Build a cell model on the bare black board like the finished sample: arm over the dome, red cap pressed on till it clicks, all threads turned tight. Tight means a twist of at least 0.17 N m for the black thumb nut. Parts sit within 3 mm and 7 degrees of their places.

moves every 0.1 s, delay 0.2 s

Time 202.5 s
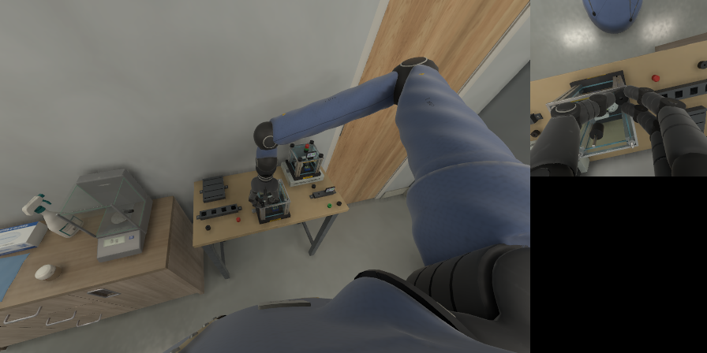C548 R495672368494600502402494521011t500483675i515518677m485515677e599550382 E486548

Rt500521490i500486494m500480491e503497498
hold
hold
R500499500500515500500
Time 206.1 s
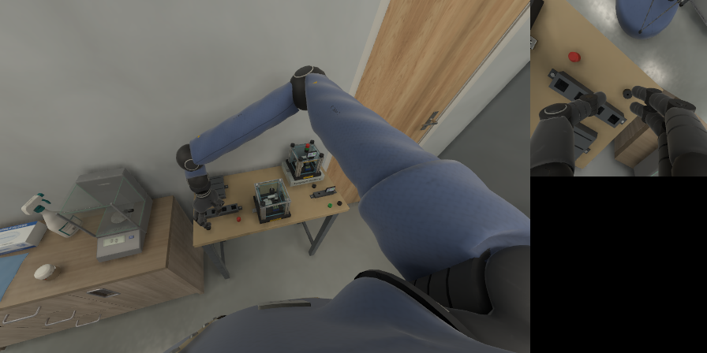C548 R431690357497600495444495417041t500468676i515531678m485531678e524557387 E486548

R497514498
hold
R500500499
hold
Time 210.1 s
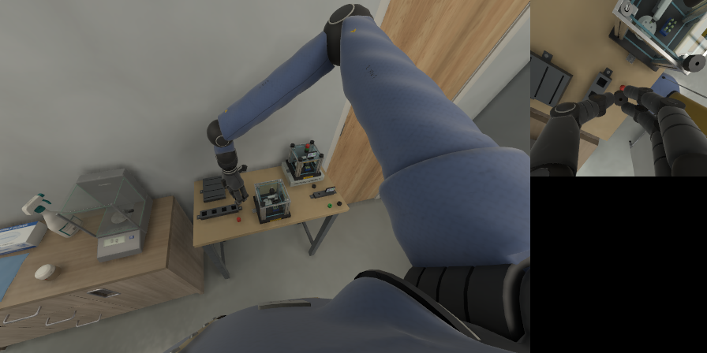C548 R468670378503600498580496441012t500482675i515517677m485515677e552516386 E486548

R543482522500458499500e530472490
R543484522500458499500e530475489
R543485522500457499500e530478489
R544488522500457499500e530480489
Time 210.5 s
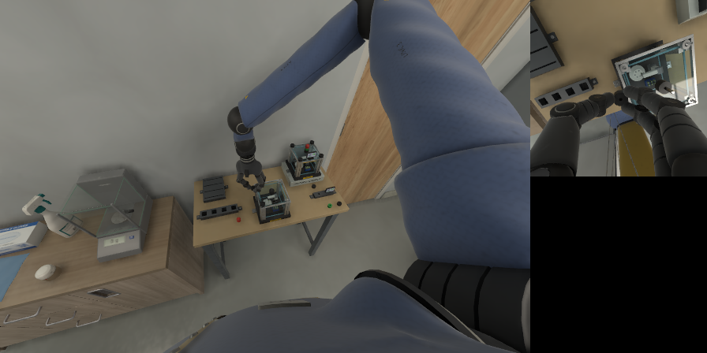C548 R487663388505600501600495498012t500482675i515517677m485515677e565504381 E486548

R542491522500458499500e530483489
R541497521501460499500e527491491
R539505519501462499500
R530512515500470499500e527512499
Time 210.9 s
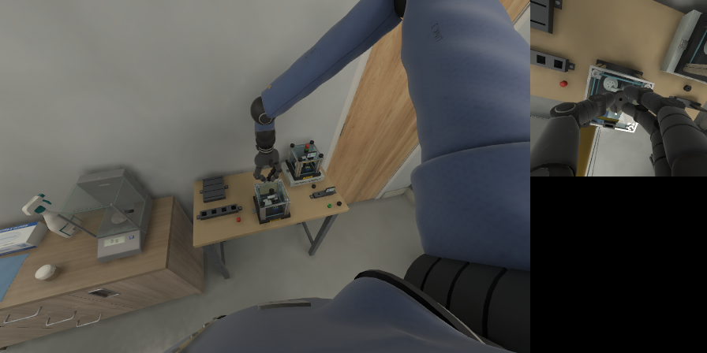C548 R505659398504600504582494557012t500482675i515517677m485515677e578496376 E486548

R517518508500483499500e525527505
R507516503500493499500e517528507
R501508500e509514504
R498500498501499500500e503505501
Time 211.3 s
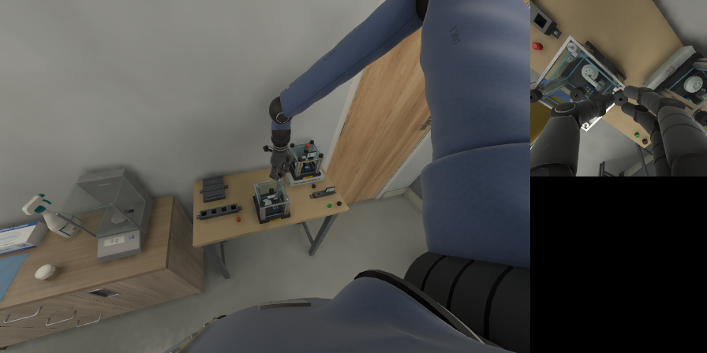C548 R516665404503600506556493582012t500482675i515517677m485515677e587503377 E486548

Re502501500
R499498498
hold
hold
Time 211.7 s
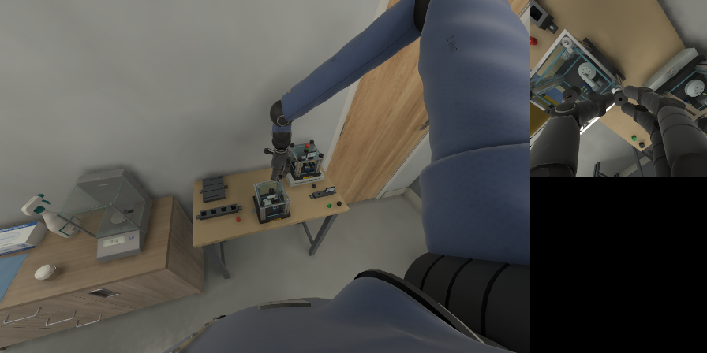C548 R516666404503600507555493583012t500482675i515517677m485515677e587503377 E486548

hold
hold
hold
hold
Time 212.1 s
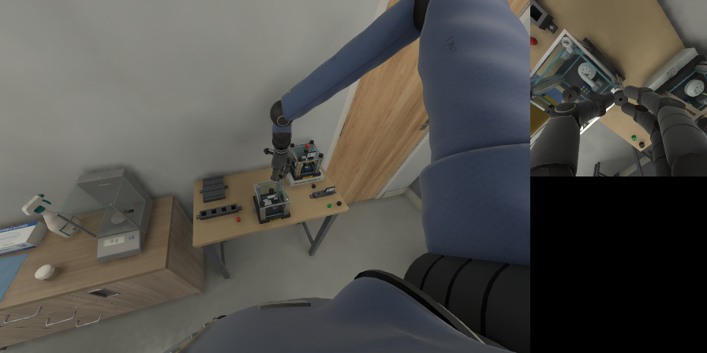C548 R516667404503600507555493583012t500482675i515517677m485515677e587504377 E486548

hold
R499498498
hold
hold
R499498499
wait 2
R499501499e505509502
R499504499501500500500e508514503
R500505498e510517503
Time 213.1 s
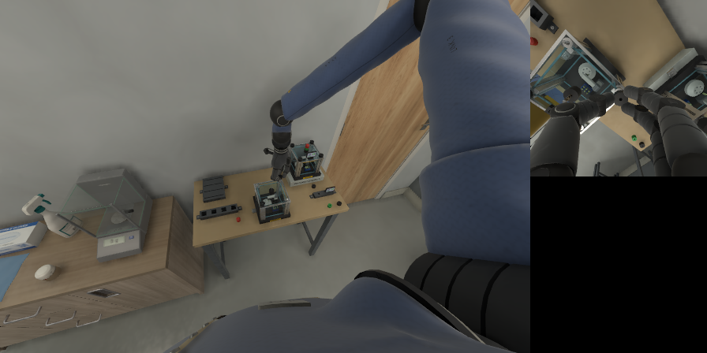C548 R516666404503600507555493583012t500482675i515517677m485515677e588504377 E486548

R500503498e511515502
R500503498e510516502
R499503498e507516503
Re505511502
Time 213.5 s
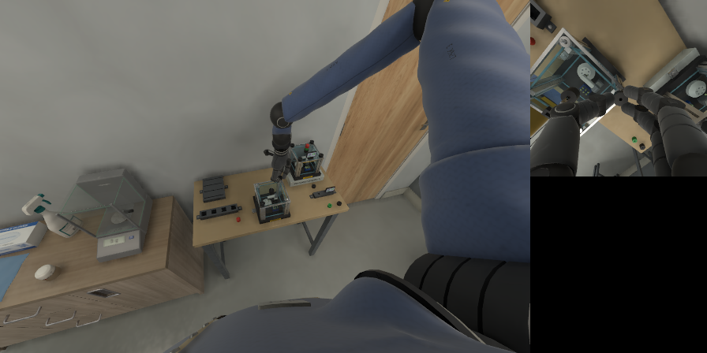C548 R516668404503600507555492583012t500482675i515517677m485515677e592510378 E486548

hold
hold
R499499499
hold
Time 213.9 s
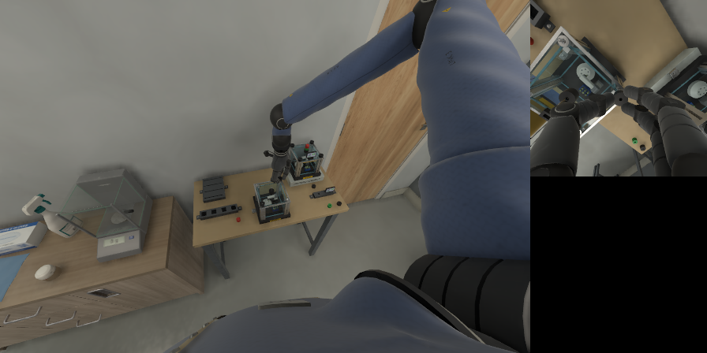C548 R516670404503600507555492583012t500482675i515517677m485515677e593512378 E486548

hold
R499499499t500519492i500483493m500486495e504507501
R499501498t500523489i500480491m500483493e508512501
R500502498t500524489i500479491m500482493e509515501
R499501499500503500500e512519501
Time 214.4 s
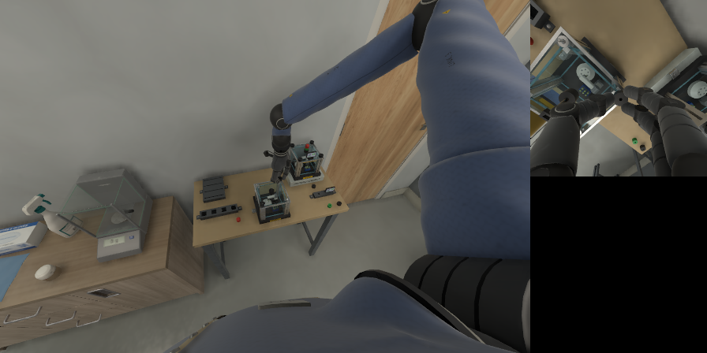C548 R516670404503600507555492583011t500483675i515517677m485516677e594514379 E486548

R498500499500520500500t500523489e516529502
R498499499500538500500
R498499500500548500500
R497500500500550500500t500522490m500483493
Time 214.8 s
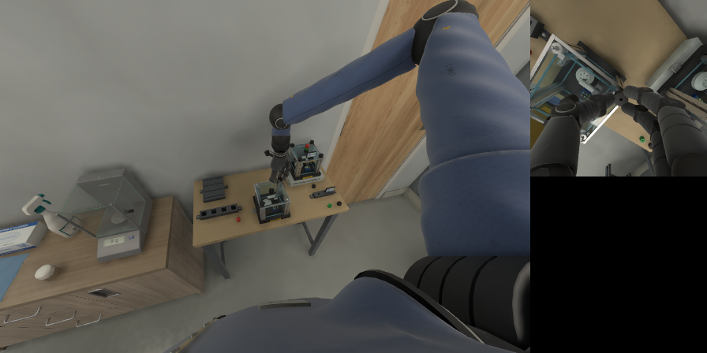C548 R516670404505600506576493565011t500483675i515517677m485515677e598523379 E486548

R497499501501551500500
R498499501501553500500
R499499501500553500500e504516501
R499499501500554500500t500521490i500480492
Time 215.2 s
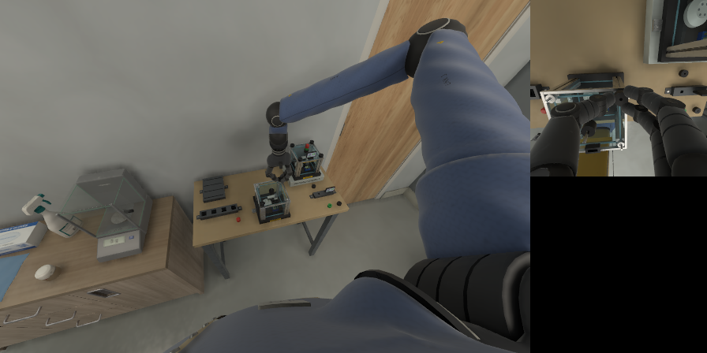C548 R515671405507600501600493496011t500483675i515517677m485515677e600530380 E486548

R499499501500553500500e509515499
R500499501501553501500
R500499500501552500500e512514497
R501499500500550500500
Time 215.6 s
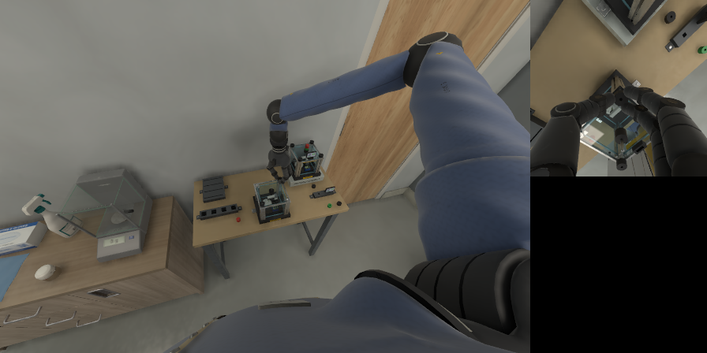C548 R516671406504600496568494427011t500483675i515517677m485515677e603536379 E486548

R500500500500548500500e510508497
R501500500500548500500
R501499499500549500500e514510495
R501499499501551501500
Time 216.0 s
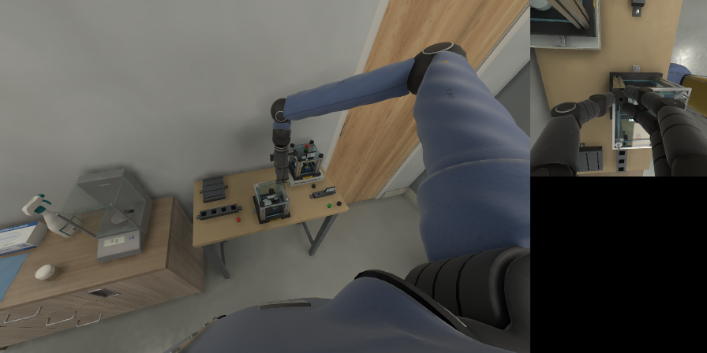C548 R516671406501600494503494400011t500483675i515517677m485515677e608540378 E486548

R501500498501551501500
R501499498500550500500e517515493
R501500497500550500500e513510494
R500500497500549500500
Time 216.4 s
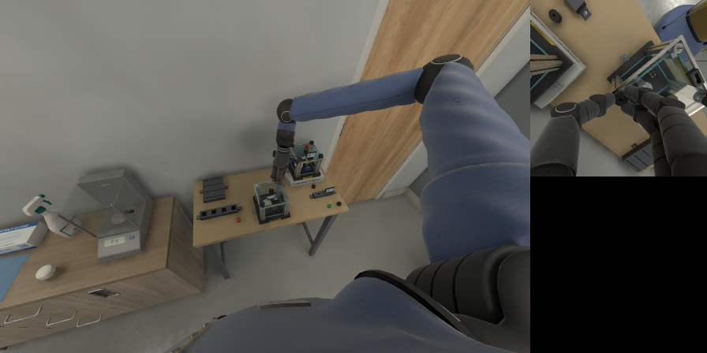C548 R517671406495600496435494424011t500483675i515517677m485515677e615545375 E486548

R500500497500548500500
R500500496500548501500
R500500496501548501500
R499500496500547500500e505508498
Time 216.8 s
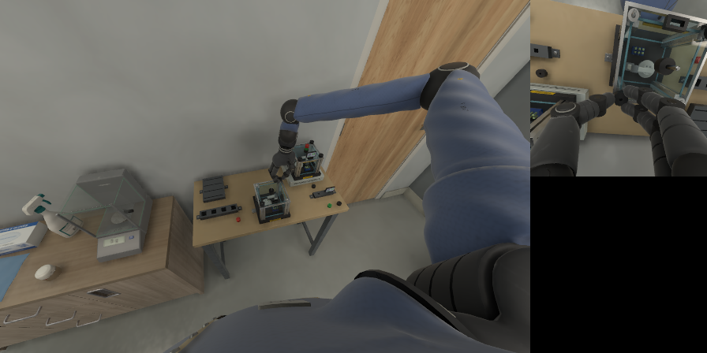C548 R517671406493600500401493485011t500483675i515517677m485515677e620549372 E486548

R499500496500547500500e502504499
R498500496500546500500e500506500
R498500496500546500500e500508500
R498500496500546500500e498508501
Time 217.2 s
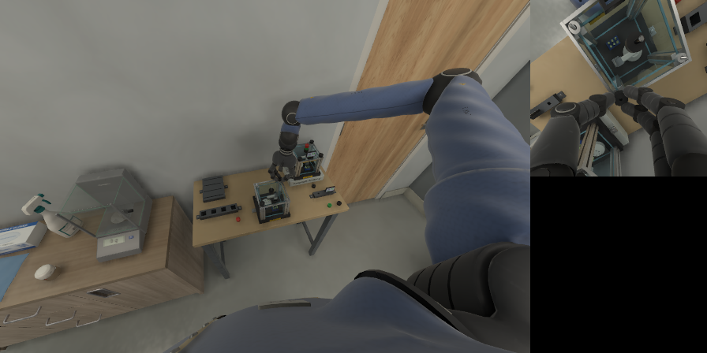C548 R517670405493600505415492552011t500483675i515517677m485515677e621552372 E486548

R497500496500546500500
R497500497500534500500
R498500497500516500500
R499500498500504500500
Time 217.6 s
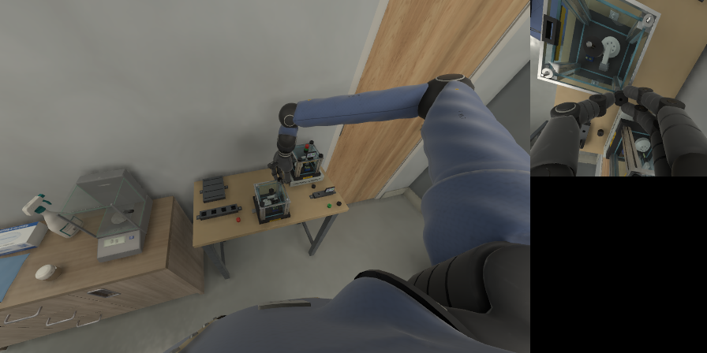C548 R517671404497600507460492591011t500483675i515517677m485515677e619555372 E486548

hold
Rt500520491i500481492m500485494
R499499498t500510496i500491496m500493497
R498498498t500499500i500500501m500500501
R498497499500487499500t500498500i500501500m500501500
R498497500500468499500t500497500i500502500m500502500e500495500
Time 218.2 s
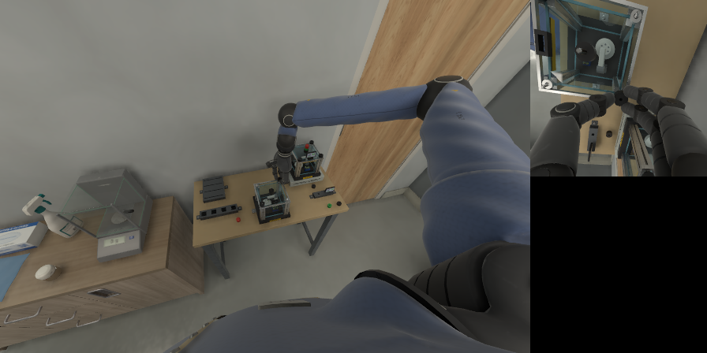C548 R517671404497600507464492593012t500482675i515518678m485516678e619555373 E486548

R498497500499456499500t500497499i500503499m500503499
R498496500499452499500t500495500i500505500m500507500
R499497500500451500500t500495501m500508500e502493500
R500498500500452500500m500505500
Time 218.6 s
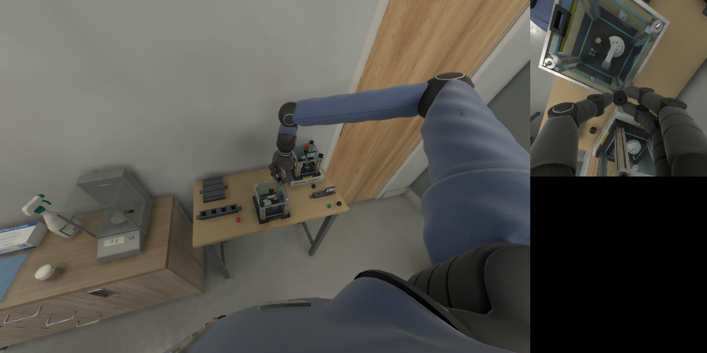C548 R517670405495600505426493567020t500478675i515521677m485519678e619553373 E486548

R500498500500452500500m500502500
R499499499500453500500e498492502
R499499500500452500500
R499498500500452499500
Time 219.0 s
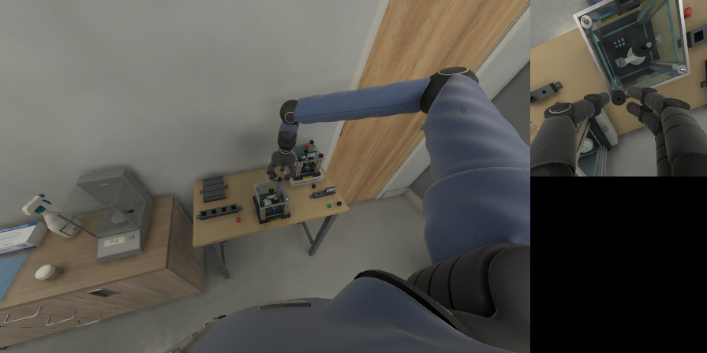C548 R517670405494600501400494503028t500474676i515524678m485525678e619549373 E486548

R500500499500451499500e492493504
R499498500500450500500
R498498500500450500500e489488505
R498497500501450500500
